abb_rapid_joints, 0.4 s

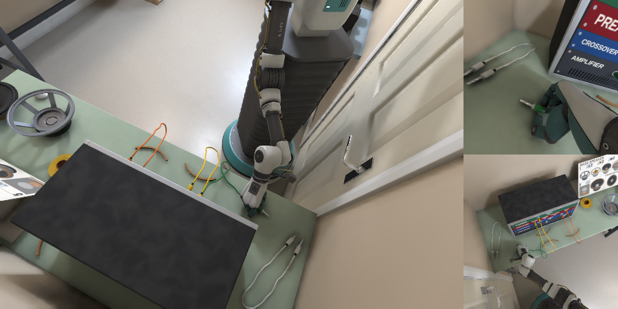R joints 24 5 58 -16 -44 62, 596 -308 796, 25 23 -94, 67 -74 0, 13, tips 17 27 106, 18 67 107, 7 44 74, -10 40 66, -21 39 60. Torso joints 427. Base. Camera 763 -548 1632, -43 20 -88, 19 97 12
MoveAbsJ [23.8,4.8,57.9,-15.8,-43.9,61.9], vmax, fine, tool0;
g_MoveTo 12.9;
Set_thumb [17.1,27.3,106.2];
Set_index [17.7,66.9,107.4];
Set_middle [6.6,43.5,74.3];
Set_ring [-9.6,40.1,65.9];
Set_little [-21.3,38.6,59.8];
Set_torso [426.7];
Set_base [0.0,0.0,0.0];

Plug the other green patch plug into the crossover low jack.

MoveAbsJ [23.7,4.8,57.9,-15.8,-43.8,62.0], vmax, fine, tool0;
g_MoveTo 5.9;
Set_thumb [17.1,32.3,106.1];
Set_index [17.7,62.9,107.3];
Set_middle [6.6,43.5,74.4];
Set_ring [-9.7,40.1,65.5];
Set_little [-21.1,38.5,59.8];
